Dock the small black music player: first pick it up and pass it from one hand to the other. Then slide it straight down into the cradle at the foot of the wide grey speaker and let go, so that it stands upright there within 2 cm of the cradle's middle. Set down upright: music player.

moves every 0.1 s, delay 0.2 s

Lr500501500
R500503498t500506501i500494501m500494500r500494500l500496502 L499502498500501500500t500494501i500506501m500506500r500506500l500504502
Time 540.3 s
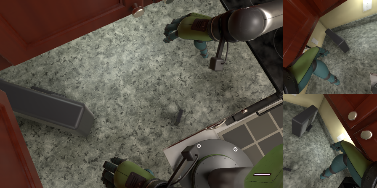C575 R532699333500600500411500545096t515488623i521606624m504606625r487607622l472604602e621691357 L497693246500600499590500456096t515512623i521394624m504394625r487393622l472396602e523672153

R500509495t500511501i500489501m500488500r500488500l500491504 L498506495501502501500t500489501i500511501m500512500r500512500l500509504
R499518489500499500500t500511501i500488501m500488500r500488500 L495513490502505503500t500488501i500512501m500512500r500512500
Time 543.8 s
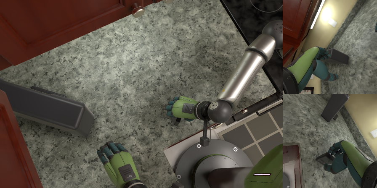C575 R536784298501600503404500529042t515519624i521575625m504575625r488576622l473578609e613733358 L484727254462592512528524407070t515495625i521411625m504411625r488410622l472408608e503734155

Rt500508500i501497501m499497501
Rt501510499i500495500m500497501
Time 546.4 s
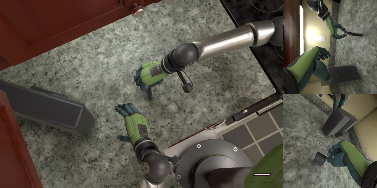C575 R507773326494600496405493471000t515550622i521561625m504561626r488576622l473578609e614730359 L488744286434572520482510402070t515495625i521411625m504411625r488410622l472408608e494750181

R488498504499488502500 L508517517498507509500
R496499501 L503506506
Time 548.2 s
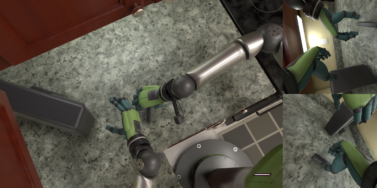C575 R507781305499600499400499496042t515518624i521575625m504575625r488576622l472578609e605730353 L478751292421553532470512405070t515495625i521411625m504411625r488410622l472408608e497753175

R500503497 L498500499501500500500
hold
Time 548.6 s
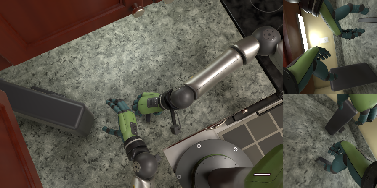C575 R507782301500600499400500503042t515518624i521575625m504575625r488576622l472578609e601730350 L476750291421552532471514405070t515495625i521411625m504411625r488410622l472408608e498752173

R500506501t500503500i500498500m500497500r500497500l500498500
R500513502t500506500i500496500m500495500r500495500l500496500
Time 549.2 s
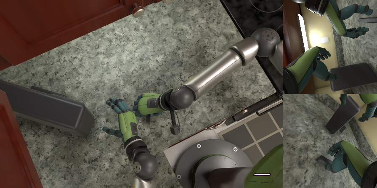C575 R507787301500600499400500502033t515523624i521572625m504571625r488571622l472575609e602733350 L476750291421552532471515405070t515495625i521411625m504411625r488410622l472408608e498752173

R500508500t500504500
Rt500498500
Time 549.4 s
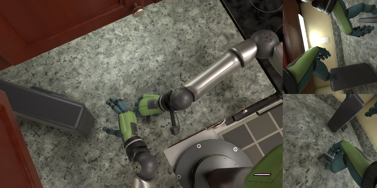C575 R507792301500600499400500502032t515524624i521572625m504571625r488570622l472572609e602736350 L476750291421552532471515405070t515495625i521411625m504411625r488410622l472408608e498752173

hold
hold
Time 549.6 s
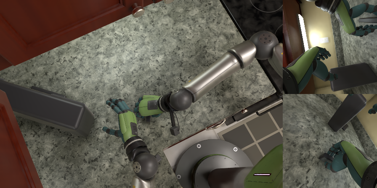C575 R507794301500600499400500502029t515526624i521569625m504569625r488570622l472572609e602737350 L476750291421552532471515405070t515495625i521411625m504411625r488410622l472408608e498752173

Rt500504500i500496500m500495500r500494500l500495500
Rt500504500
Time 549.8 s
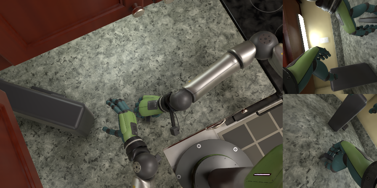C575 R507794301500600499400500502029t515525624i521569625m504569625r488570622l472572609e602737350 L476750291421552533471515406070t515495625i521411625m504411625r488410622l472408608e498752173

Ri500496500m500495500r500494500l500494500
Rt500503500i500496500m500495500r500494500l500494500
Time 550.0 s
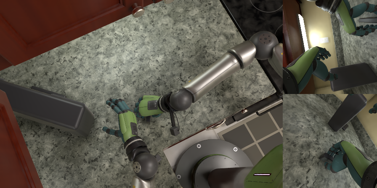C575 R507794301500600499400500502029t515525624i521569625m504568625r488569622l472571610e602737350 L476750291421552533471515406070t515495625i521411625m504411625r488410622l472408608e498752173

Rt500503500i500496500m500495500r500494500l500494500
Ri500496500m500495500r500494500l500494500
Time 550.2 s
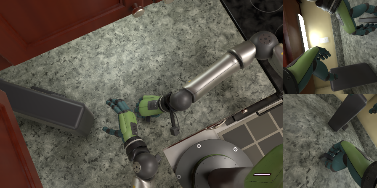C575 R507794301500600499400500502022t515528624i521566625m504565625r488564622l472567610e602737350 L476750291421552533471515406070t515495625i521411625m504411625r488410622l472408608e498752173

Rt499503500i500495500m500495500l501495500
Rt499504500i500495500m500496500r500499499
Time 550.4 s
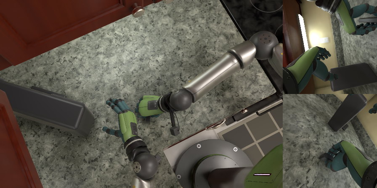C575 R507794301500600499400500502018t516530624i521563625m504562625r488560622l472563610e602737350 L476750291421552533471515406070t515495625i521411625m504411625r488410622l472408608e498752173

Rt499499500i500495500m500499500
Rt500505499i500498499m500498499r500499499l500497500
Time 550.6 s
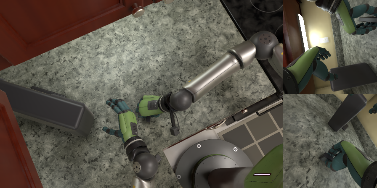C575 R507794301500600499400500502015t516530624i521561625m504559626r488558622l472560610e602737350 L476750291421552533471515405070t515495625i521411625m504411625r488410622l472408608e498752173

Rt501514496i500495498m500496498
Rt502523492i499492496m500494497
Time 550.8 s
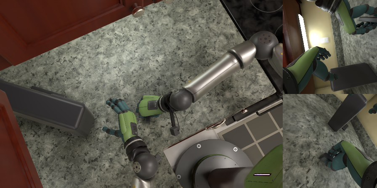C575 R507794301500600499400500502013t515530625i521559626m504558626r488558621l473558610e602737350 L476750291421552533471515405070t515495625i521411625m504411625r488410622l472408608e498752173

Rt502523492i499490496r500498499
Rt502522492i499488496m500492497l500498500
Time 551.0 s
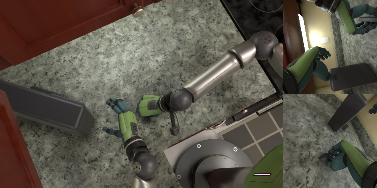C575 R507794301500600499400500502012t515531624i521559625m504558626r487557621l473556610e602737350 L476750291421552533471515405070t515495625i521411625m504411625r488410622l472408608e498752173

hold
hold
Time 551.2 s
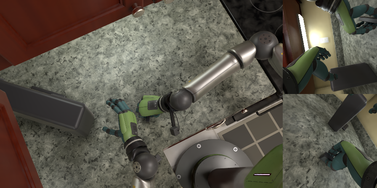C575 R507794301500600499400500502011t516533624i521559625m504558626r487557621l473556610e602737350 L476750291421552533471515405070t515495625i521411625m504411625r488410622l472408608e498752173

Ri500487495
R500498500 L500501500
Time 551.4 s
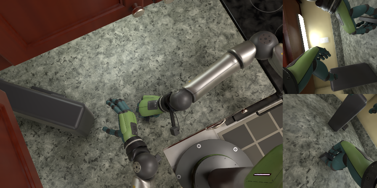C575 R507794301500600499400500502010t516533624i521559625m503558626r487557621l472555610e602737350 L476750291421552533471515405070t515495625i521411625m504411625r488410622l472408608e498752173

R500494500 L501502499500501501500
R499487501499500500500e500490502 L503504498501502501500
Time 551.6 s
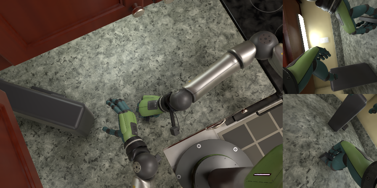C575 R507794301500600499400500502010t516533624i521559625m503557626r487556621l472554610e602737350 L476750291421552533471515405070t515495625i521411625m504411625r488410622l472408608e498752173

R499481504498499500500 L504506498501504502500
R499479509495499499500 L506509497501505503500
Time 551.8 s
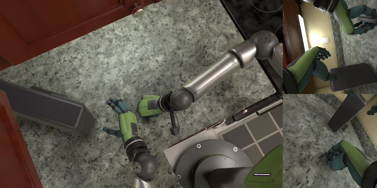C575 R507793301500600499400500502010t516533624i521559625m503557626r487556621l472554610e602737350 L476751291421551533470514406070t515495625i521411625m504411625r488410622l472408608e498752173

R499481514491498499500 L509511496502507504500
R499484518487497499500 L511512496503508505500
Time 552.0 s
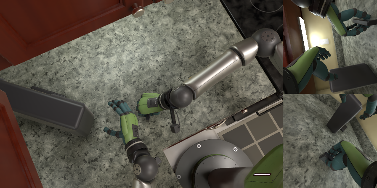C575 R507788302500600497400500501010t516533624i521559625m503557626r487556621l472554610e603734351 L477752291421549536466515407070t515495625i521411625m504411625r488410622l472408608e499752170

R499487520484496498500t500522492 L512514497503509506500
R498489521483496498500 L513514497503510506500
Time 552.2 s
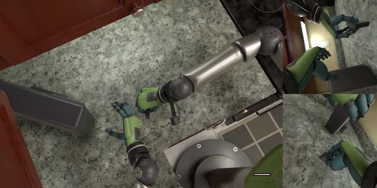C575 R507784305501599489400501499010t516533624i521559625m503557626r487556621l472554610e605733352 L480755290422546542461515409070t515495625i521411625m504411625r488410622l472408608e500751167

R499490520483496499500 L515514498503510505500
R500490518483496499500 L517513499503510505500
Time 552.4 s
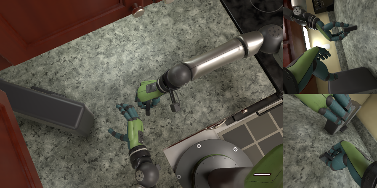C575 R507782309504597477400503496010t516533624i521559625m503557626r487556621l472554610e608734354 L483757289423542548454515413070t515495625i521411625m504411625r488410622l472408608e502750163

R501490516483496498500 L518513500503510506500
R501489514483496498500 L519512501503510506500
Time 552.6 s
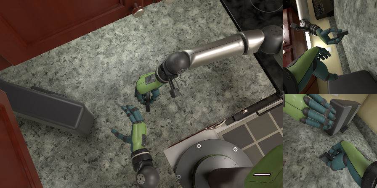C575 R507779313505593465400503493010t516533624i521559625m503557626r487556621l472554610e610737355 L486760289425538555447516417070t515495625i521411625m504411625r488410622l472408608e504749160

R501489512483496499500 L521511503503510506500
R502489510483496499500 L521510504503510506500
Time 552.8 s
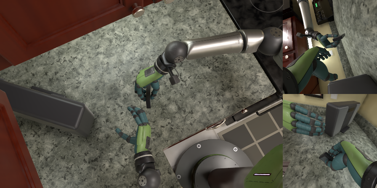C575 R507778315507590456400503491010t516533624i521559625m503557626r487556621l472554610e611740355 L489762289427534560442515420070t515495625i521411625m504411625r488410622l472408608e505749158

R503488508483496499500 L522510505503510505500
R504488506483496498500e496506495 L523509506503510505500
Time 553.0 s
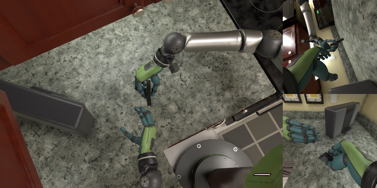C575 R507774318510581442401502486010t516533624i521559625m503557626r487556621l472554610e610743354 L495765291432528567433514427070t515495625i521411625m504411625r488410622l472408608e507751157

R504488504483496498500e495505495 L525508508503510506500
R505488501483496498500e494506494 L526507509502510506500
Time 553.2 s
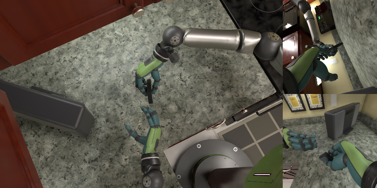C575 R508771319512573433401501483010t516533624i521559625m503557626r487556621l472554610e610745353 L500767292436524573428513432070t515495625i521411625m504411625r488410622l472408608e508753157

R505488500483496498500 L527506510502510506500
R506487498483496499500 L525505510503510505500
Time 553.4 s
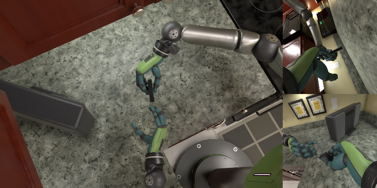C575 R509768319515564424402500480010t516533624i521559625m503557626r487556621l472554610e609746352 L506768294440519578422511438070t515495625i521411625m504411625r488410622l472408608e508755157

R507487496483496499500 L523504509503509504500
R507488495484496498500 L520504508502507504500
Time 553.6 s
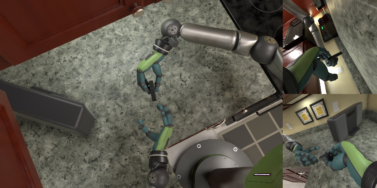C575 R510765319519553417403499477010t516533624i521559625m503557626r487556621l472554610e607748350 L512769296445515582418508444070t515495625i521411625m504411625r488410622l472408608e508757159

R506488494486496498500t499521492m501492496 L516502507501506503500
R505491494488497498500 L512502505501504502500
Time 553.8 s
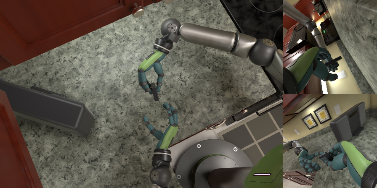C575 R512762318521542412403497475010t516533624i521559625m503557626r487556621l472554610e607750349 L517770298450512586414507449070t515495625i521411625m504411625r488410622l472408608e507759161

R504494495492498499500 L508501504501503501500
R502496497496499500500r500500501
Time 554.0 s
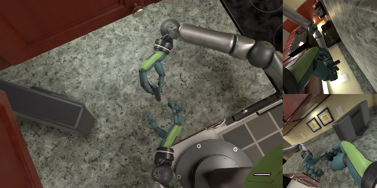C575 R513759316524533409404495473010t516533624i521559625m503557626r487556621l472554610e606751348 L520770300453510588412505453070t515495625i521411625m504411625r488410622l472408608e507759163

R501498499498500500500 L501500501
hold
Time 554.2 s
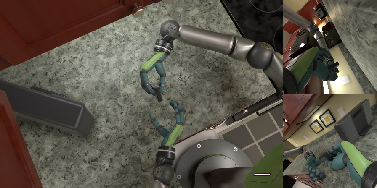C575 R514758315526528407404495472010t516533624i521559625m504557626r487556621l472554610e606753347 L522770300455509589411505454070t515495625i521411625m504411625r488410622l472408608e506760164

Rr501498499l500499499
hold
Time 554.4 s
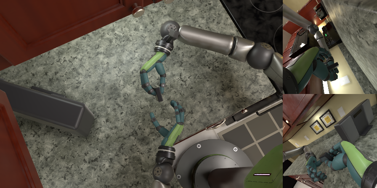C575 R514758315525527407404494472010t516533624i521559625m504557626r487557622l472554610e606753347 L522770300455509589411505454070t515495625i521411625m504411625r488410622l472408608e506760164

L499497502500500501500t500497500i500506500m500505500r500505500l500506501
L498493507499500501500
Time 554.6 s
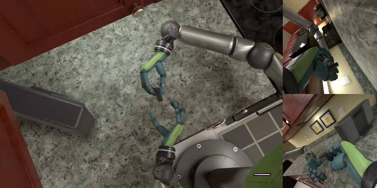C575 R514758315525527407404494472010t516532624i521559625m504557626r488556621l472554609e606754347 L522770300455509589411505454070t515495625i521411625m504411625r488410622l472408608e506760164

L497490514499500501500t500496500m500505500r500505500
L495489519499500501500t500497500
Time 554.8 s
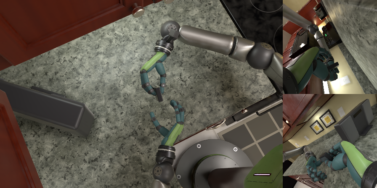C575 R514758315525527407404494472010t516532624i521559625m504557625r488556621l472554609e606754347 L522770301455509589411505454066t515494625i521414625m504413625r488413622l473412609e506760165

L495490520t500501500i500501500m500501500
L496493517t500495500i500503500m500502500
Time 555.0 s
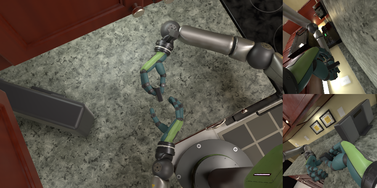C575 R514758315525527407404494472010t516532624i521559625m504557625r488556621l472554609e606754347 L521767305455509589411504454061t515492625i521417625m504416625r488415622l472414609e503758168

L498496510t500499500i500500501m500501500
L499498504t500497500i500501500m500501500
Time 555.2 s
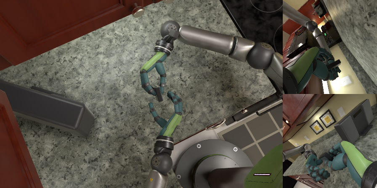C575 R514758315525527407404494472010t516532624i521559625m504557625r488556621l472554609e606754347 L520765309455510589411503454060t515492625i521417625m504416625r488416622l472414609e500757173

Lt500500499i500499500m500499500
Li500499500
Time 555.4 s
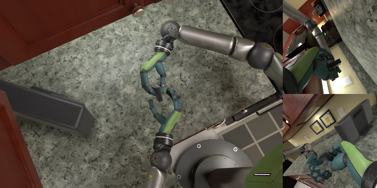C575 R514758315525527407404494472010t516532624i521559625m504557625r488556621l472554609e606754347 L519765311455510589411503454057t515489625i521418626m504417625r488416622l472414609e499757175

Lt500501500
Lt502485501i501507501m500506501r500490500l501493498
Lt501487501i502504501m499504502
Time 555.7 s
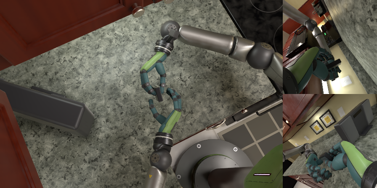C575 R514758315525527407404494472010t516532624i521559625m504557625r488556621l472554609e606753347 L519765311455510589411503454057t515489624i521417626m504417625r488416622l472414609e499757176

Lt501486501i502509500m499505502r500490499l501494498
Lt501486499i501510499m499505501r500494500l500496499
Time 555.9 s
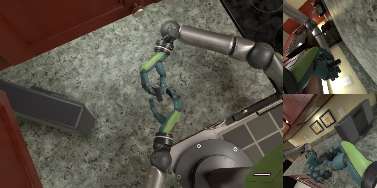C575 R514758315525527407404494472010t516532624i521559625m504557625r488556621l472554609e606753347 L519765311455510589411503454048t516483625i522420626m504419626r488411622l473411608e499757176

Lt501488499m500506501
Li499508499m500506500l500498499
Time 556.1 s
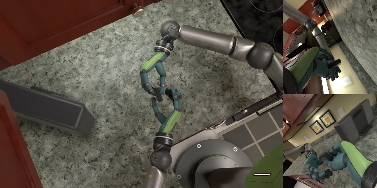C575 R514758315525527407404494472010t516532624i521559625m504557625r488556621l472554609e606754347 L519765311455510589411503454038t517475625i523424626m503421627r488405621l473408607e499757176

Lt501488498i499507499m500507500l499496498
Lt501486497i499507499m500507499l499497499
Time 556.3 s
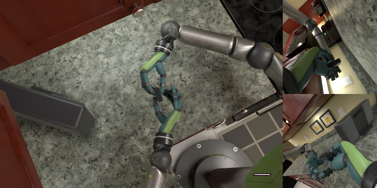C575 R514758315525527407404494472010t516532624i521559625m504557625r488556621l472554609e606754347 L519765311455510589411503454026t517469625i523431625m503426628r487402622l473405607e499757176

Lt501485496i499507499m500507499l500499500
Lt500488497i499507499m500507499l501500500
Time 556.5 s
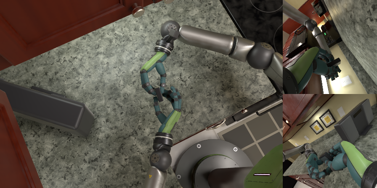C575 R515758315526527407404495472010t516532624i521559625m504557625r488556621l472554609e606754347 L519765311455510589411503454019t518467625i522435625m503430628r487402622l473403606e499757176

L502500500500500500500t499491497i500508498m501507499l500498499
Lt498493498i500507498m501507499
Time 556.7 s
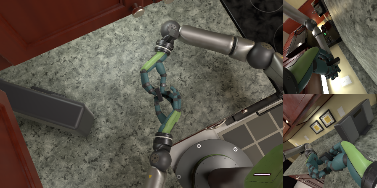C575 R515758315526527407404495472010t516532624i521559625m504556625r488555621l472554609e606753347 L519765310455510589411503454014t518464625i522436625m503434627r487402622l473403606e499756176

Lt497496498m501507498
Lt497497498i498504500m500501498
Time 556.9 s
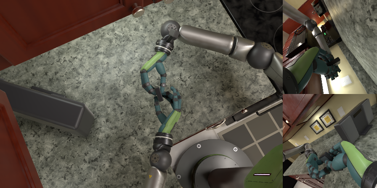C575 R515758315526527407404495472010t516532624i521559625m504556625r488555621l472554609e606753347 L519765310454510589411503454013t517465625i522438625m504438627r487402622l473401605e499757176

Lt496497498i498504500m500497499
Lt497494498i498504500m500495500
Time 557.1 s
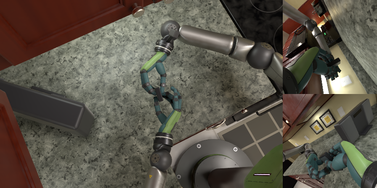C575 R515758315526527407404495472010t516532624i521559625m504557625r488556621l472554609e606753347 L519765310455510589411503454013t516468625i522440624m504440626r487402622l472400605e499757176

Lt497490497m500496500
Lt498486496i500504500m500500499
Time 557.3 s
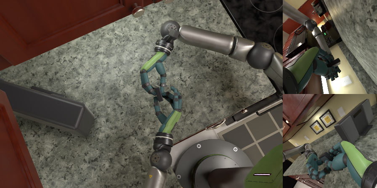C575 R514758315526527407404494472010t516532624i521559625m504557625r488556621l472554609e606753347 L519765310455510589411503454015t515469625i520440625m504438625r487402622l472400605e499757176

Lt499483496i501504500m500502500
hold
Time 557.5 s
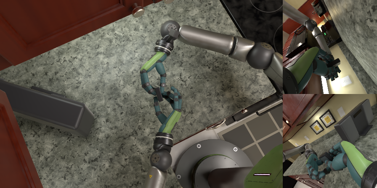C575 R514758315526527407404494472010t516532624i521559625m504557625r488556621l472554609e606753347 L519765310455510589411503454015t514468625i520440626m504435625r487402622l472400605e499757176

hold
Lt497496499i501502499
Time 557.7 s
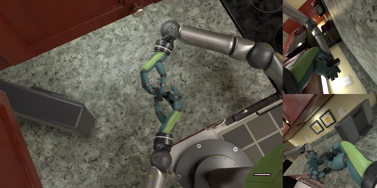C575 R515758315526527407404494472010t516532624i521559625m504556625r488556621l472554609e606753347 L519765310455510589411503454013t515466625i521439627m504437625r487402622l472400605e499757176

Lt496498499
Rt498522492m501493497 Lt496500499
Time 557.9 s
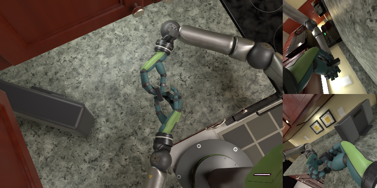C575 R515758315526527407404494472010t516532624i521559625m504556625r488556621l472554609e606753347 L519765310455510589411503454013t515466625i521439627m504437626r487402622l472400605e499757176

Lt495500499
hold
